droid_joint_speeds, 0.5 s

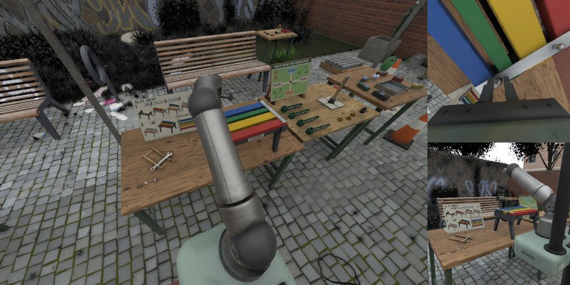R joints -4 54 -35 66 30 68 86, 676 -155 270, 0 0 -100, -90 44 0, 21. Torso joints 572. Camera 5 120 861, 62 -25 -75, -37 -93 0

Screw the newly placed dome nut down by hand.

[0.24, -0.08, 0.47, -0.02, -0.42, -0.07, -2.01, 0.81, 0.000]
